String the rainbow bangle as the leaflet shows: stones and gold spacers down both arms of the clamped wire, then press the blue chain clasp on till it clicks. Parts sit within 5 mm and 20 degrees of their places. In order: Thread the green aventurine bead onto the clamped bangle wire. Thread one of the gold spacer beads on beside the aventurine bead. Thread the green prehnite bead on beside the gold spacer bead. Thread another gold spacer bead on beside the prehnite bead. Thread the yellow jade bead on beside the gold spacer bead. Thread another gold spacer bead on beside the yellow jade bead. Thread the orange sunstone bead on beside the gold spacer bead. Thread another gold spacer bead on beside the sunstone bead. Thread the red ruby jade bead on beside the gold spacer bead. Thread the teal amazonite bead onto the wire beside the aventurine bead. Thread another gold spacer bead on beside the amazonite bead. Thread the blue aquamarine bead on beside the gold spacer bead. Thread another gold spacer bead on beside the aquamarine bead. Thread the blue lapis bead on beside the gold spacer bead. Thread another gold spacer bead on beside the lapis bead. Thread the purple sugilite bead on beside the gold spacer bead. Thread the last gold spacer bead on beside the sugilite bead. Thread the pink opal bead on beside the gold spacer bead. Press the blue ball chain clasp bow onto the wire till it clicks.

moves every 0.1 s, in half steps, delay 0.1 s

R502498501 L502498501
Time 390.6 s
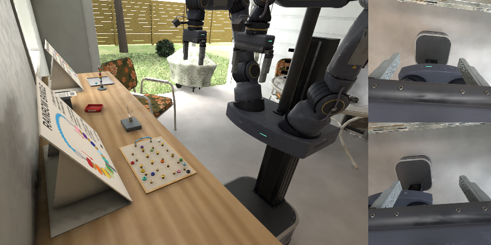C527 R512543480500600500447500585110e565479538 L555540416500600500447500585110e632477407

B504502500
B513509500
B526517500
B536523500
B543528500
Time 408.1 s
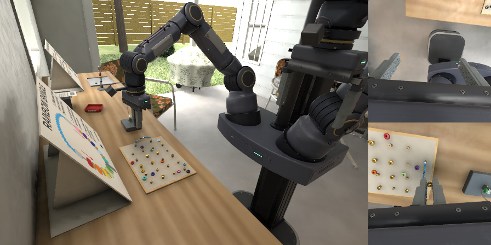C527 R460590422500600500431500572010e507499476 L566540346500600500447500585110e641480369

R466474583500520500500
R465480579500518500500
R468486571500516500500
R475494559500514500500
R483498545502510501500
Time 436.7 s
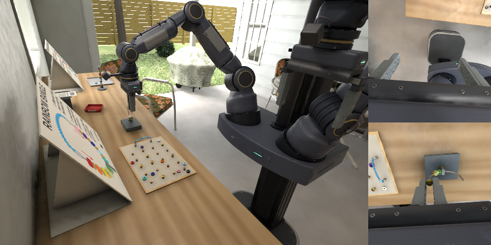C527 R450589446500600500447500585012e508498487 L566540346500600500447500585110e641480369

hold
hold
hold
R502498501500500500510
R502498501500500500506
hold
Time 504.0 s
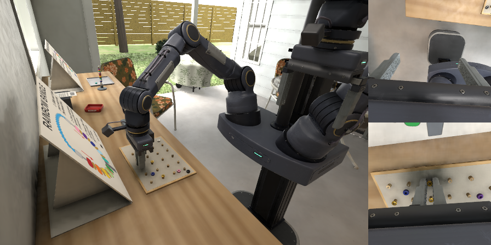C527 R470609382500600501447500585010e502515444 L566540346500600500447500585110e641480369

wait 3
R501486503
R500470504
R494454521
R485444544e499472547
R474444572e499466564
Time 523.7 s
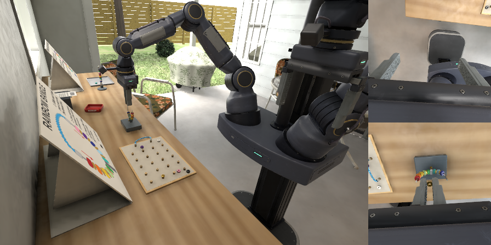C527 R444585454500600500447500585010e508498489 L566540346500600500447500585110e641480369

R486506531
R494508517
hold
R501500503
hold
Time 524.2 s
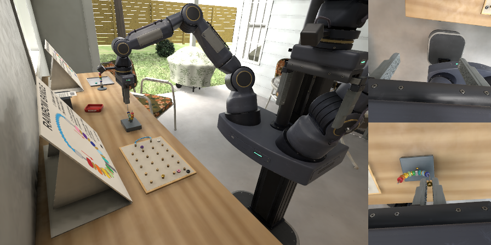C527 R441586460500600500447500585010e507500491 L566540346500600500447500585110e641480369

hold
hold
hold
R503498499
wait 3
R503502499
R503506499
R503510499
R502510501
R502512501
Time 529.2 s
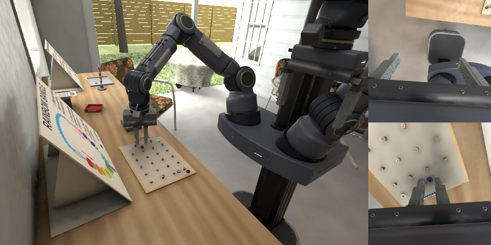C527 R466606409500600500402500481019e498510471 L566540346500600500447500585110e641480369

R499520502
R501514503
R502508501
hold
hold
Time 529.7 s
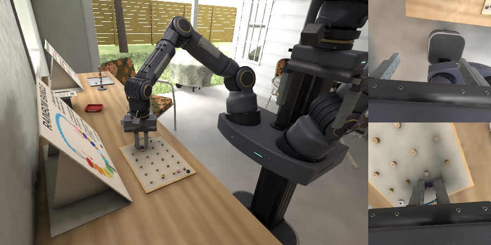C527 R466611409500600500401500483019e496512470 L566540346500600500447500585110e641480369

R501498503500500500481
hold
hold
hold
hold
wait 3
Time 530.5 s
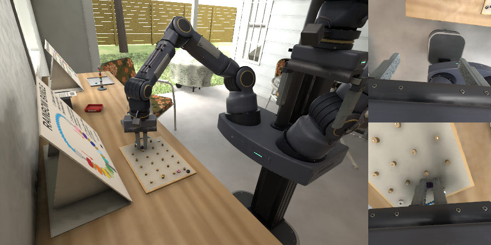C527 R466611409500600500401500483012e496512470 L566540346500600500447500585110e641480369

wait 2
R502484501
R502468501
R502456501
R501452503500502500500
R495450513500516500500
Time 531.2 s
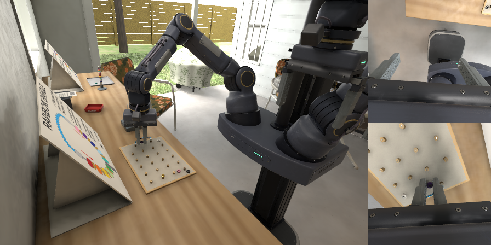C527 R466602409500600500401500483012e499508472 L566540346500600500447500585110e641480369

R488450525500528500500
R479454543500532500500
R474460556500534500500
R469466563500536500500
R468470565500534500500
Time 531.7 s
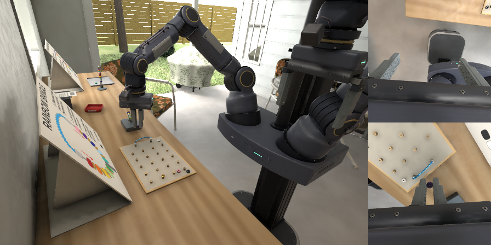C527 R460591421500600500401500513012e504502479 L566540346500600500447500585110e641480369

R467474569500534500500
R467478569500534500500
R467482569500534500500
R467484569502534501500e504500527
R464484570502534501500
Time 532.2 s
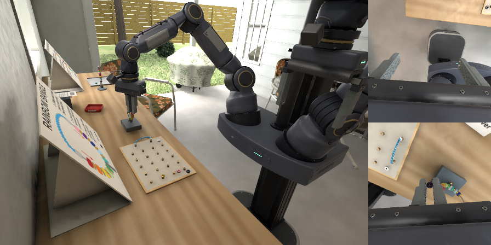C527 R451586438500600500409500542012e507499486 L566540346500600500447500585110e641480369

R467488569500534500500
R468492565500534500500
R471498558500534500500
R477504549500534500500
R484508537500534500500
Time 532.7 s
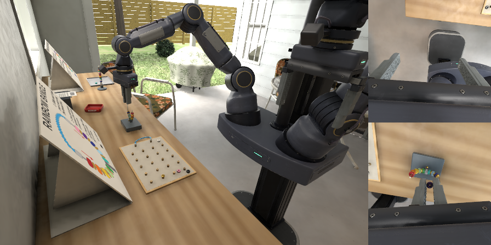C527 R442584456500600500430500571012e507500492 L566540346500600500447500585110e641480369

R492510521500534500500
R496508509502532501500
R499504502501518503500
R502500501499506502500
hold
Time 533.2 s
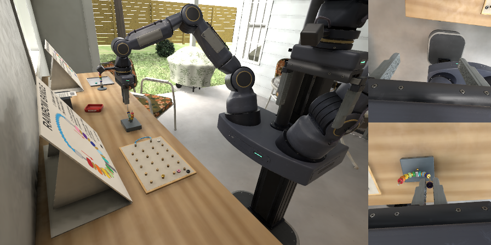C527 R440586459500600500446499584012e507500491 L566540346500600500447500585110e641480369

hold
R503502499
R503506499
R502508501
R502510501
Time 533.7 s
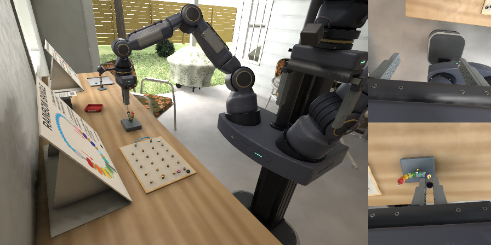C527 R440588459500600500447500585012e506501492 L566540346500600500447500585110e641480369

R504514501
R504514501
hold
hold
hold
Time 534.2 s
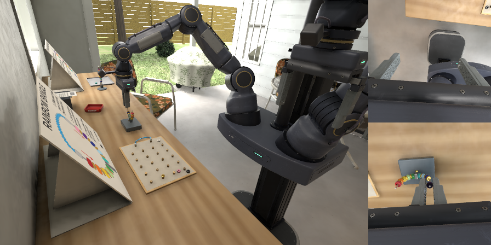C527 R441590459500600500447500585012e506501492 L566540346500600500447500585110e641480369

R502498501500500500510
R502498501500500500506
hold
hold
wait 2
R503490499
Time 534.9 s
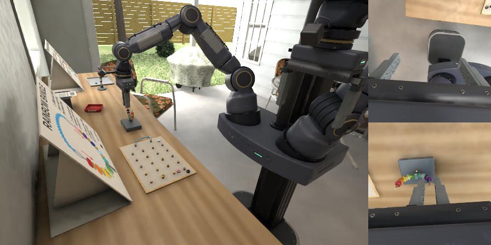C527 R441590459500600500447500585018e506501492 L566540346500600500447500585110e641480369

R503474499
R510470485
R526478456
R539490432
R550496416
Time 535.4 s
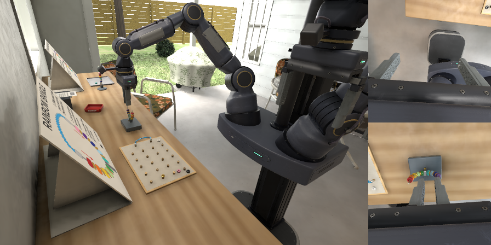C527 R445585451500600500447500585018e508498489 L566540346500600500447500585110e641480369

R554500411
R552502411
R551506413e494502466
R552506411
R552506411
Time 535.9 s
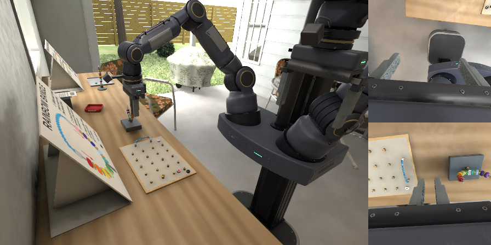C527 R459587425500600500447500585018e508497479 L566540346500600500447500585110e641480369

R551508413
R552510409
R552512411
R552514411
R550516414
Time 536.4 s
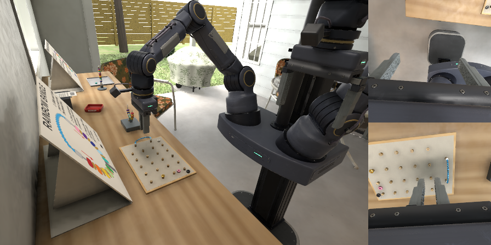C527 R473590400500600500447500585018e508499463 L566540346500600500447500585110e641480369

R553520413
R550522414e497528435
R548528416
R544532425
R536534439
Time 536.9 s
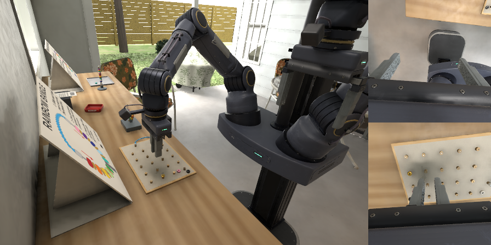C527 R486597377500600500447500585018e508507445 L566540346500600500447500585110e641480369

R525534458
R516530476
R508522490
R503512499
hold
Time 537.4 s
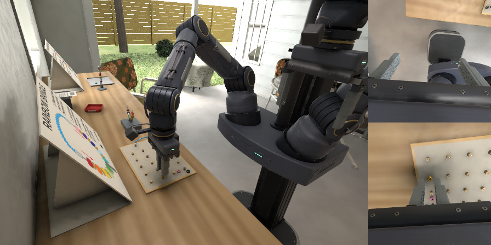C527 R490604370500600500447500585018e509511438 L566540346500600500447500585110e641480369

hold
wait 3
R499498504
hold
hold
hold
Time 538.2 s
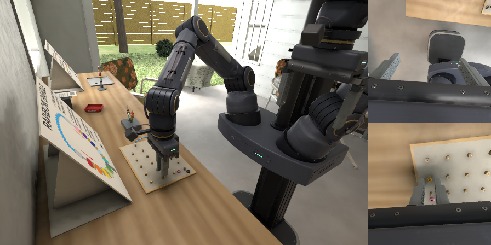C527 R489605370500600500447500585018e508511438 L566540346500600500447500585110e641480369

R501508503
R501516503
R501516503
R501512503
R501510503
R502506501
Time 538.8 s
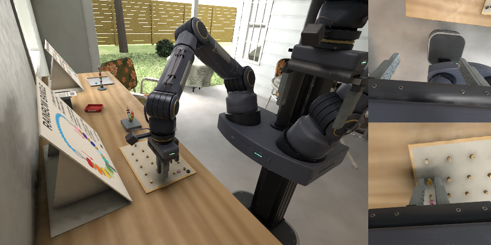C527 R489608371500600500447500585018e508512438 L566540346500600500447500585110e641480369

R502502501
hold
R501500503500500500482
hold
R499498502
hold
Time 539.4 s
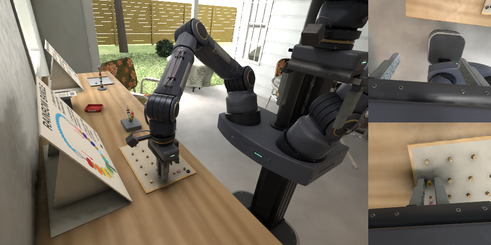C527 R489609371500600500447500585011e508513437 L566540346500600500447500585110e641480369

hold
hold
R501486503
R500472504
R492456521
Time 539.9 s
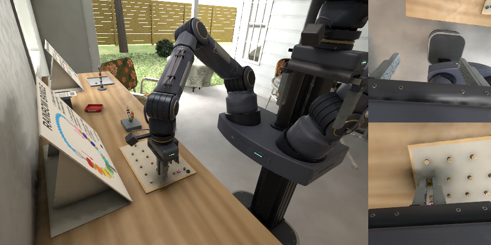C527 R489606371500600500447500585010e508512438 L566540346500600500447500585110e641480369

R480448541
R466448566
R458456580
R453464587e489476573
R453472589
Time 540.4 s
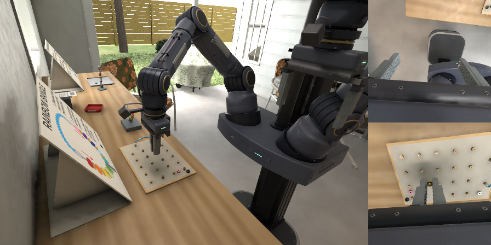C527 R481595386500600500447500585010e508504450 L566540346500600500447500585110e641480369

R452476591
R452476591
R452478591
R451482593
R451484593
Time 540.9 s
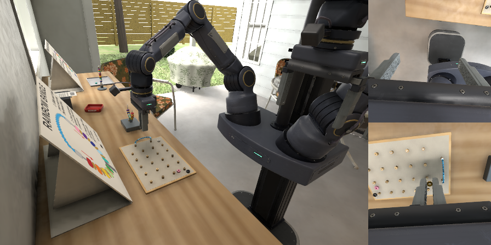C527 R466588413500600500447500585010e508498472 L566540346500600500447500585110e641480369

R452484591
R452486591
R451488593
R451490593
R452492591
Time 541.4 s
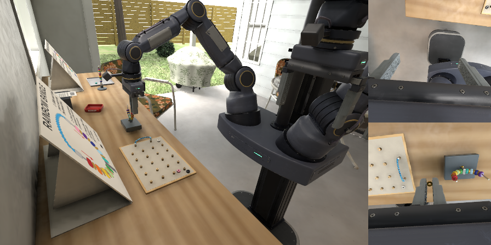C527 R454585436500600500447500585010e509497482 L566540346500600500447500585110e641480369

R454496585e493512536
R460498577
R467502562
R477504549
R486506531
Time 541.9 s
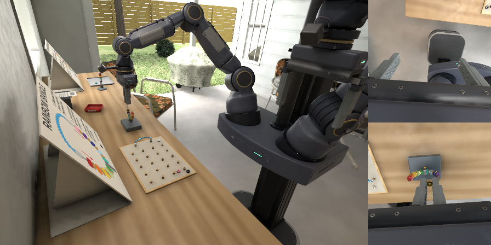C527 R443585457500600500447500585010e508499491 L566540346500600500447500585110e641480369

R494506517
R499504508
R501500503
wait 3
R503498499
R503498497
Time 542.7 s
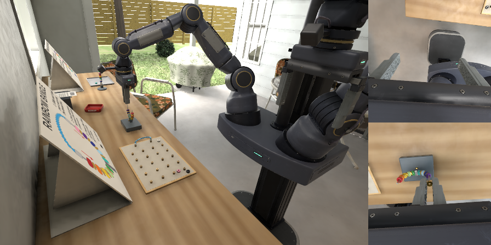C527 R441586460500600500447500585010e507500492 L566540346500600500447500585110e641480369

hold
hold
hold
R504502501
R504506501
R502508501
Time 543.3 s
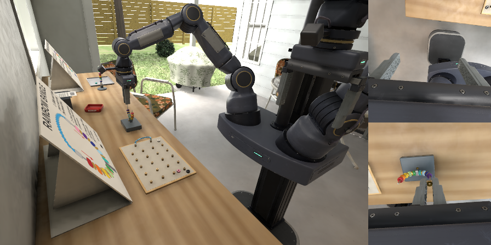C527 R441587460500600500447500585010e507500492 L566540346500600500447500585110e641480369

R502510501
R502512501
R502512501
R503508499
hold
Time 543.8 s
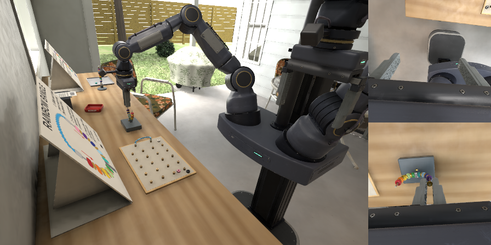C527 R441590460500600500447500585010e506501492 L566540346500600500447500585110e641480369

hold
hold
R502498501500500500510
R502498501500500500509
hold
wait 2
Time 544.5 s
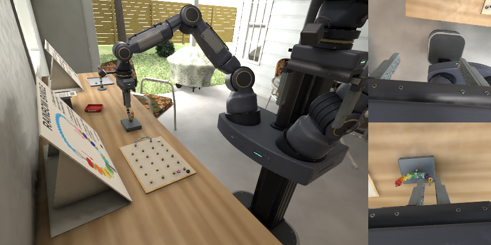C527 R441590460500600500447500585019e506501492 L566540346500600500447500585110e641480369

hold
R502490501
R502474501
R512468485
R533478459
R550490438
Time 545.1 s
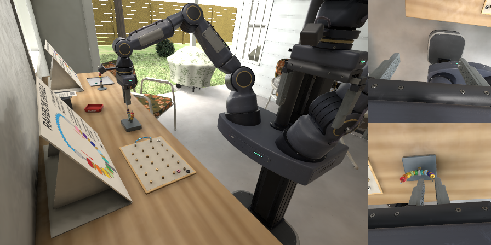C527 R444586455500600500447500585019e508499491 L566540346500600500447500585110e641480369

R559498426
R563500419
R565502416
R563504419
R565506416e499498470
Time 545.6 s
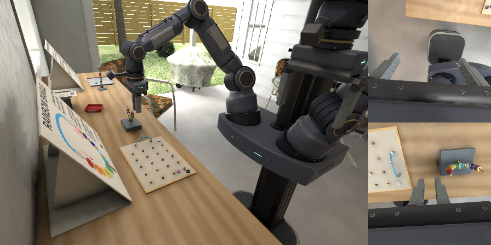C527 R460586433500600500447499585019e512494483 L566540346500600500447500585110e641480369

R564508418
R564508418
R566510418
R564512418
R563514419
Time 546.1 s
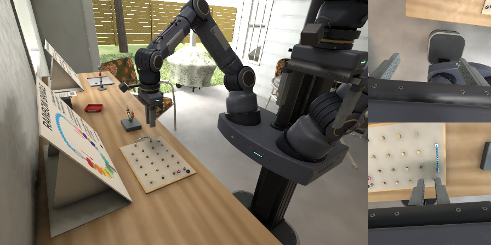C527 R478589410500600500447499585019e511495471 L566540346500600500447500585110e641480369

R563516421
R563520419
R561522419
R559526424
R554530433e499526442
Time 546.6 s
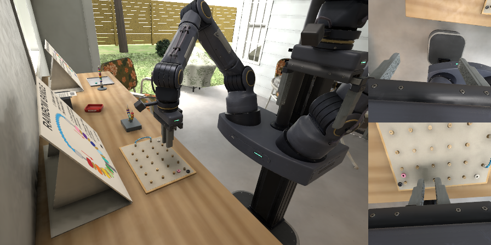C527 R494595388500600501447499585019e512498454 L566540346500600500447500585110e641480369

R542534446
R530534462
R519530479
R510522491
R503512499
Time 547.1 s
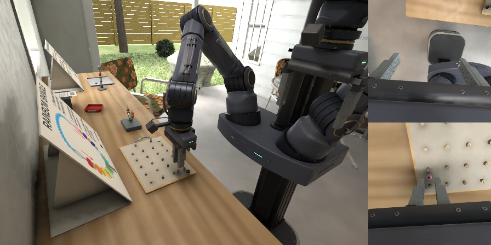C527 R502604378500600501447499585019e512504444 L566540346500600500447500585110e641481369

R502504501
hold
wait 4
R499498504
hold
R500500504
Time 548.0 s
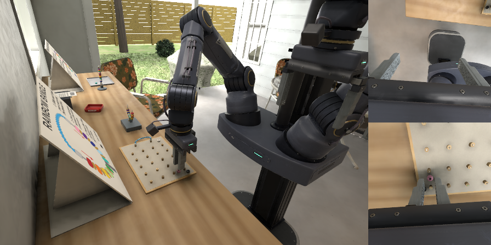C527 R501605378500600500447500585019e511504444 L566540346500600500447500585110e641481369

hold
hold
R501510503
R501522503
R501524503
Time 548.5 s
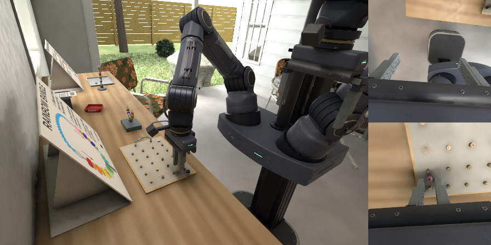C527 R502607379500600500447500585019e511505443 L566540346500600500447500585110e641481369

R502520501
R501514503
R501508503
hold
hold
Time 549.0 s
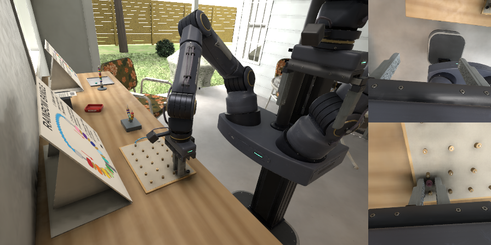C527 R502611379500600500447500585019e510507442 L566540346500600500447500585110e641481369

R500498500500500500481
hold
R501500503
hold
hold
hold
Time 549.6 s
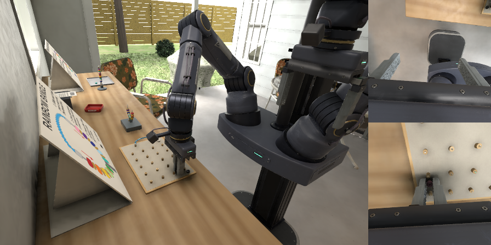C527 R502611378500600500447500585012e510507442 L566540346500600500447500585110e641481369

R501482503
R498464506
R488450519
R476444536
R459446557
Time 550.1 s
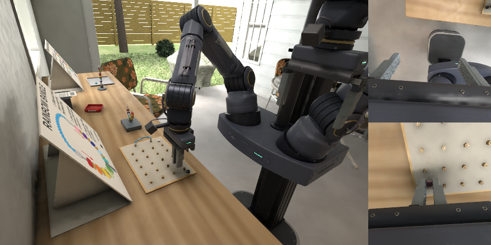C527 R500603381500600500447500585012e511503445 L566540346500600500447500585110e641481369

R448456572
R443464581
R441470580e493486568
R440474582
R440478582
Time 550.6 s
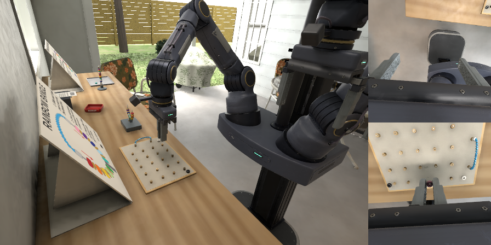C527 R483592403500600500447500585012e511496467 L566540346500600500447500585110e641480369

R440480584
R440482584
R437482585
R437484585
R440486582
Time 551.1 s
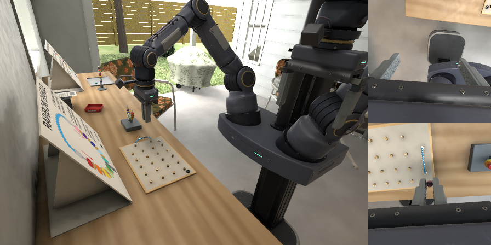C527 R466587426500600500447500585012e512494480 L566540346500600500447500585110e641480369

R440488584
R437490585
R440492582
R444494579e486516531
R448498572
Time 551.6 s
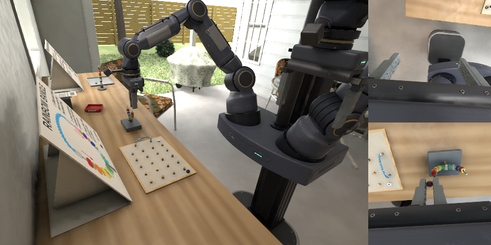C527 R450585447500600500447500585012e511496487 L566540346500600500447500585110e641480369

R458502559
R468504543
R482506525
R492506516
R497504507
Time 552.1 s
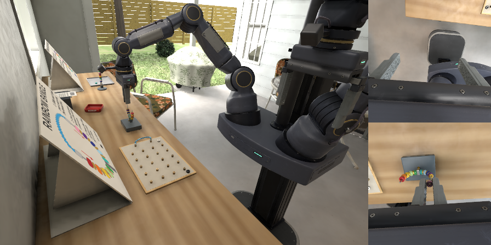C527 R441586459500600500447500585012e507500492 L566540346500600500447500585110e641480369

hold
R503498499
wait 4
R503498499
hold
hold
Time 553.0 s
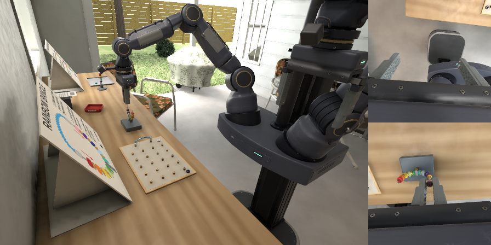C527 R441586460500600500447500585012e507500492 L566540346500600500447500585110e641480369

hold
R504502501
R502506501
R502508501
R502510501
R502512501
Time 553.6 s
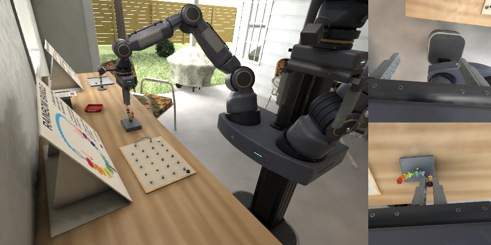C527 R441588460500600500447500585012e506501492 L566540346500600500447500585110e641480369

R502512501
R503508499
hold
hold
R502498501
R502498501500500500510
R502498501500500500507
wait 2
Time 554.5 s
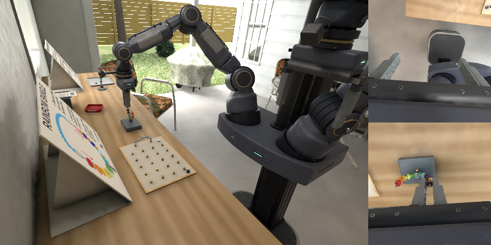C527 R441591460500600500447500585012e506501492 L566540346500600500447500585110e641480369

hold
hold
R502496501
R502482501
R503468497
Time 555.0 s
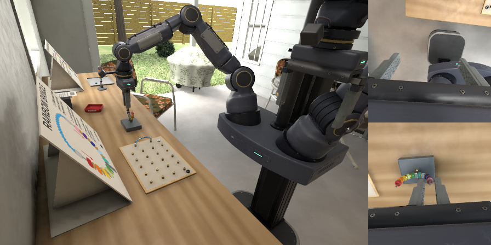C527 R441590460500600500447500585019e506501492 L566540346500600500447500585110e641480369

R516466476
R531472454
R542488435
R549504424
R550516421
